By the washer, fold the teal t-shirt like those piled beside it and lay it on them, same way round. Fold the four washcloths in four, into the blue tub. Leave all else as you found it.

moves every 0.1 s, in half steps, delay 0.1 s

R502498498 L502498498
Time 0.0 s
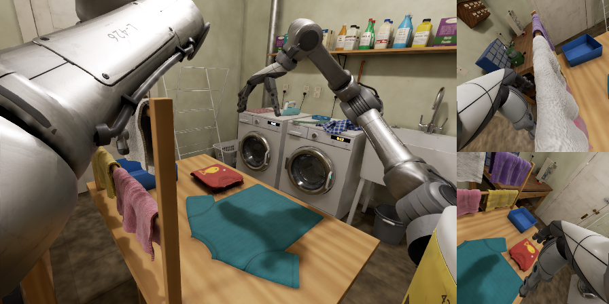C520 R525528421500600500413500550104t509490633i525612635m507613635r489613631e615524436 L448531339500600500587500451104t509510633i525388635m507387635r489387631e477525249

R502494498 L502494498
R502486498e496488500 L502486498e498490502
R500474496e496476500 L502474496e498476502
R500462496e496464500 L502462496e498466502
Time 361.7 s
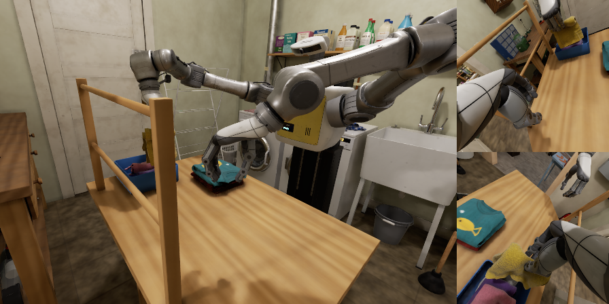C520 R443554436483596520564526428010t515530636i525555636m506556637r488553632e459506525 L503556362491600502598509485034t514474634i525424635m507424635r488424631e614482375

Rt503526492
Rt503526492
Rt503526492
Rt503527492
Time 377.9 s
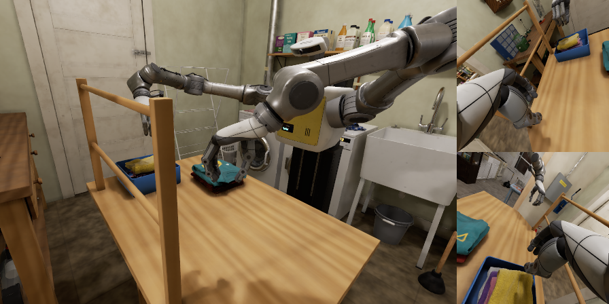C520 R430558454511597478545476414026t515530635i525571635m507572635r488572631e455519559 L503556363491600502598509485034t514474634i525424635m507424635r488424631e614482375

R496510504504496502500t500497499i500503500m500503500r500503500
R490522508508490504500t499494499i500507500m500506500r500507500e497504472
R488528508508488506500t499491500i500510501m500509500r500510500
R488526508508488506500t498489500i500511500m500510500r500511500
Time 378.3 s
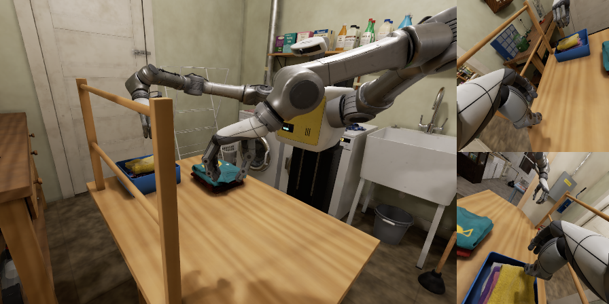C520 R428562455510598483550480416037t514524634i525578635m507578635r488579631e455519556 L503556362491600502598509485034t514474634i525424635m507424635r488424631e614482375

R490528510510488506500t498489500i500511500m500511500r500511500
R492528508510488506500
R494528508508488506500
R496530506508488506500
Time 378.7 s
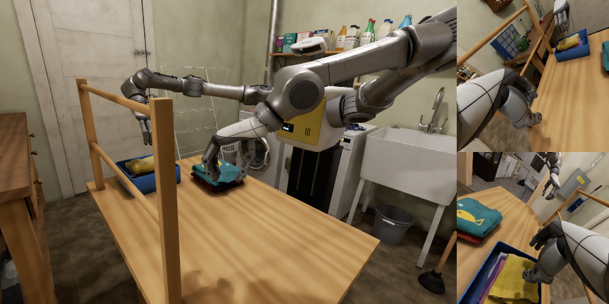C520 R425569457507599490558488420058t513514634i525588635m507588635r488589631e454522551 L503556363491600502598509485034t514474634i525424635m507424635r488424631e614482375

R496532506508488508500
R496532506508488508500
R498532504508492506500
R500534504508494504500e501508476
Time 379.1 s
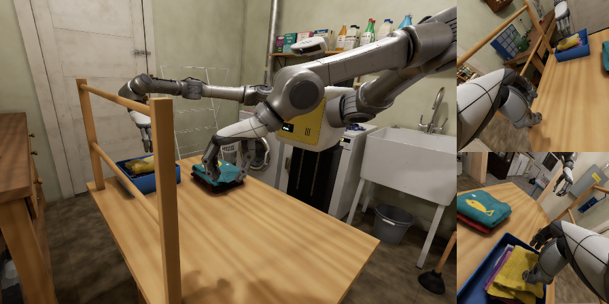C520 R424575458503600495565494424059t512513634i525589635m507588635r488589631e454524548 L503556363491600502598509485034t514474634i525424635m507424635r488424631e614482375

R500536504506496504500
R500536504
R500536504502500504500
R502534502
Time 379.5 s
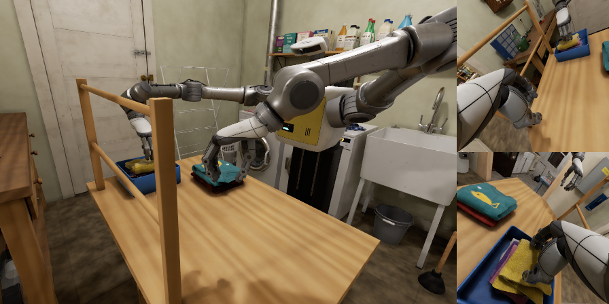C520 R423584459501600499566498425059t512513634i525589635m507588635r488589631e454526546 L503556362491600502598509485034t514474634i525424635m507424635r488424631e614482375

R502530502502500502500
R502526502
R502522500
R504522500
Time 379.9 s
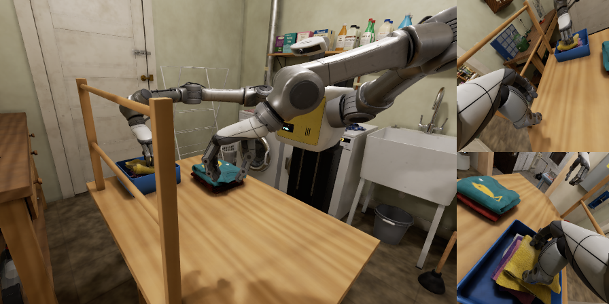C520 R423591459500600500567500425059t513513634i525589635m507589635r488589631e454530545 L503556363491600502598509485034t514474634i525424635m507424635r488424631e614482375

R504520502
R502518502
hold
R502506502t500499500
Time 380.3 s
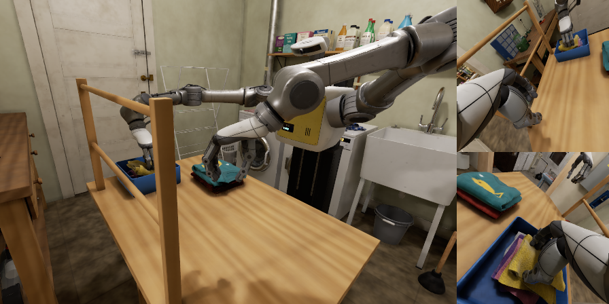C520 R423594459500600500567500425059t513514634i525589635m507588635r488590631e454532545 L503556363491600502598509485034t514474634i525424635m507424635r488424631e614482375

Rm500501500
Rr501499501
R500502502
Ri500500501
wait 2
Rm500501501r500500499
hold
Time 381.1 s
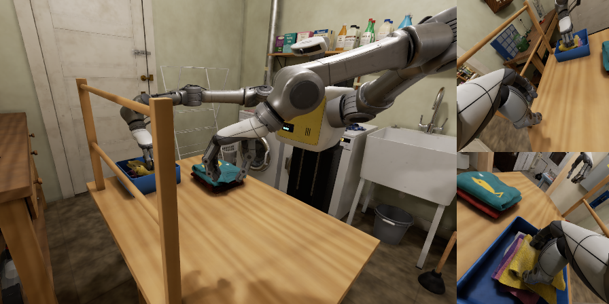C520 R423594459500600500567500425059t513513634i525589636m507589635r489589631e454532545 L503556363491600502598509485034t514474634i525424635m507424635r488424631e614482375

Rt500498501r499500499
R502494502i501500499
R502480502m499501500r499499500e498486494
R500470502
R502464500t500499499i500499500m500499500
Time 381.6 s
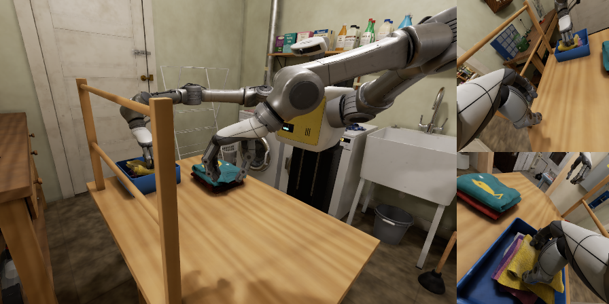C520 R423592459500600500566500425061t512512635i525589635m506589635r488589631e454531545 L503556363491600502598509485034t514474634i525424635m507424635r488424631e614482375

R502462500t500505499i499496500m500498500r500496500
R502460502t501512499i499493500m500496500r500494500
R502462502t500501500i500501500m500501500r500501500
R502462500
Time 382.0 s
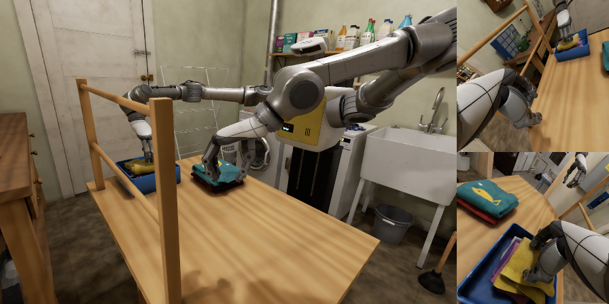C520 R423584459500600500566500425050t513518634i524584635m506586635r488585631e454527546 L503556363491600502598509485034t514474634i525424635m507424635r488424631e614482375

R502470500
R504484502
hold
hold
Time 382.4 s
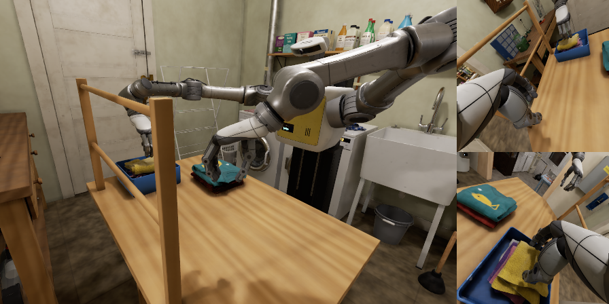C520 R423580459500600500566500425059t513514634i525588635m506589635r488589631e454525546 L503556363491600502598509485034t514474634i525424635m507424635r488424631e614482375

hold
R502498500
R502496500t500498500i500502500m500501500r501502500 L504498502t500502500i500498500m500498500r500497500
R502488500498502500500t499495500i500505500m500505500r501505500 L506498504t499506500i500494500m500494500r500493500
R502478502t499492500i500508500m500508500r500508500 L510496506t498509500i500491500m500491500r500490500
R504470504498504498500t498490500i500510500m500510500r500510500e502486500 L512494508500498500500t498511500i500489500m500489500r500489500
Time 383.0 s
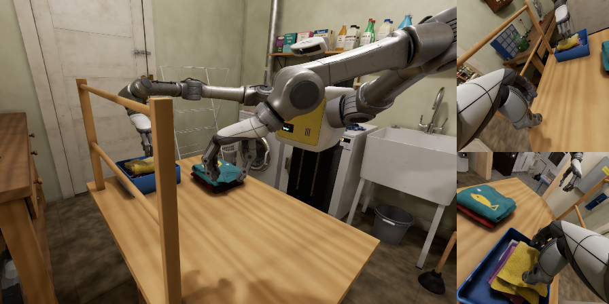C520 R423578459500600500566499425065t512511634i525592635m506592635r489592631e454525546 L503556363491600502598509485041t514478634i525420635m507420635r488419632e614481375

R506466502496504496500t498489500i500511500m500511500r500511500e500482496 L514494508t498511500i500489500m500489500r500489500
R506464504496504496500t498489500i500511500m500511500r500510500e500486498 L516494510500498500500t498511500i500489500m500489500r500489500
R508462506498504498500t498489499i500509500m500511499r500511500 L518496510500496500500t498511500i500489500m500489500r500489500
R510458506496506498500t499491499i500508500m500509500r500509500 L518492510t498511500i500489500m500489500r500489500
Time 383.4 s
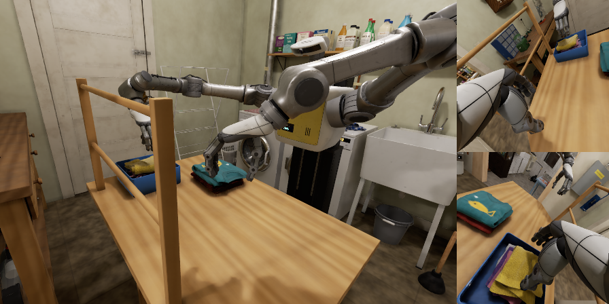C520 R423571460502600497564496423093t510497634i525606635m506606636r489605631e454521548 L506555365491600502599509486069t512491634i525406635m507406635r488405632e616479376

R512458506496506496500i500505500 L518492512500498500500t498511500i500489500m500489500r500489500
R512458508496506496500 L520492512500498500500t498511499i500491500m500489500r500490500
R514458508494508498500 L520494514500496500500t499510499i500494500m500490500r500491500
R516458510494508498500 L520494514i500496500
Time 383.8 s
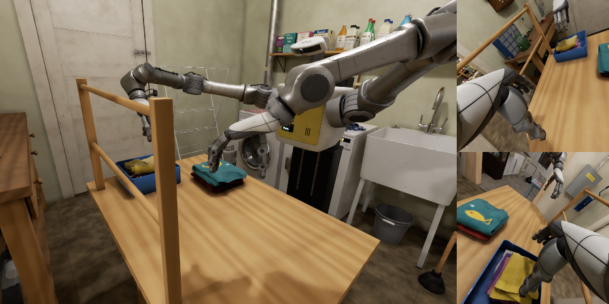C520 R425563461504600494560493420104t509490633i525611635m506613636r489613631e455518552 L510554367491600501599509489097t509506634i525392635m507392635r488391632e620476377

R520460512494510496500 L520492514500498500500i500496499
R522462512496510496500 L520492512500498500500
R526464515496510496500 L520494510500496500500
R526466515494510496500 L518494510
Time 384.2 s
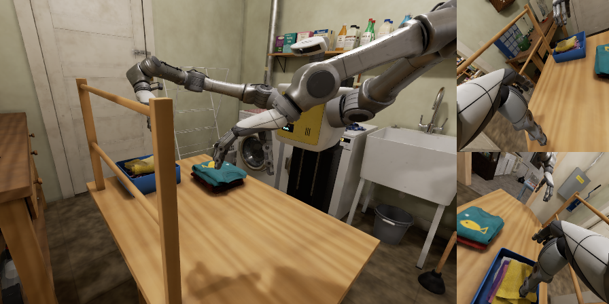C520 R430554463506599490553488416104t509490633i525610636m506613636r489613631e457514561 L514553369491600501599509491104t509510633i525388635m507388635r488388632e624472380

R526470517494508496500e507482528 L518494512500498500500
R526472515496506498500e507484524 L514494510
R526474513496506498500e507490524 L514494508500498500500
R522480512498506498500 L514496506
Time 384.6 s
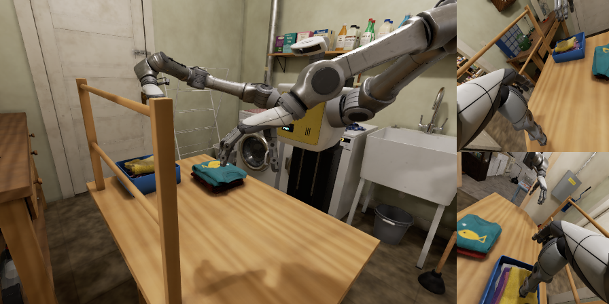C520 R435548466507599486549485414104t509490633i525610636m506613636r489613631e458511567 L516552371491600501599509492104t509510633i525388634m507388635r488388632e626470381

R520484510498506498500 L512496506500498500500
R514490506
Le498506496
L502500502
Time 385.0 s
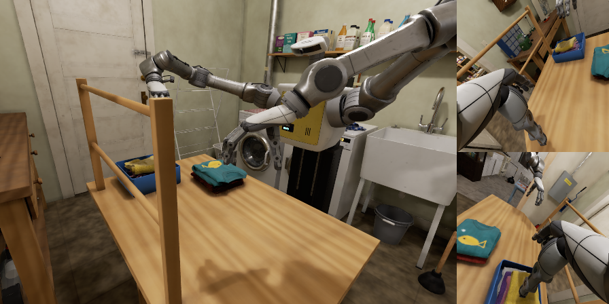C520 R438546467508599485545483413104t509490633i525610636m506613636r489613631e460509572 L518551372491600501599509493104t509510633i525388634m507388635r488388632e627469382

hold
hold
hold
hold
hold
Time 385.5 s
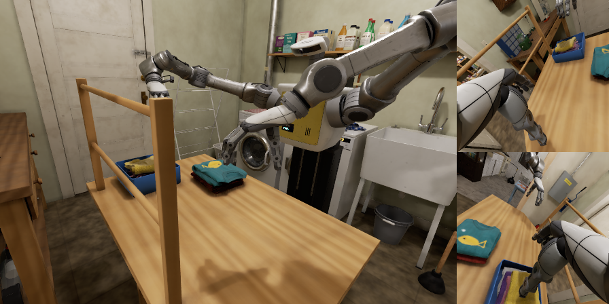C520 R438546467508599485546483413104t509490633i525610636m506613636r489613631e460509572 L518551372491600501599509493104t509510633i525388634m507388635r488388632e627469382

hold
hold
hold
hold
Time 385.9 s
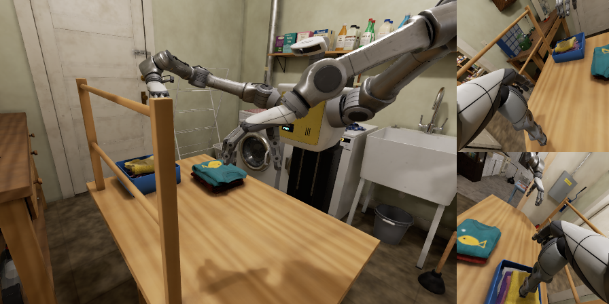C520 R438546467508599485546483413104t509490633i525610636m506613636r489613631e460509572 L518551372491600501599509493104t509510633i525388634m507388635r488388632e627469382

hold
hold
hold
hold
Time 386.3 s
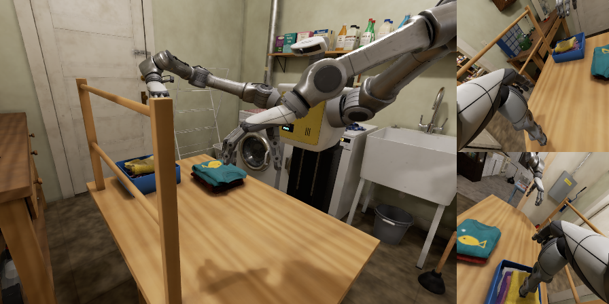C520 R438546467508599485546483413104t509490633i525610636m506613636r489613631e460509572 L518551372491600501599509493104t509510633i525388634m507388635r488388632e627469382

done
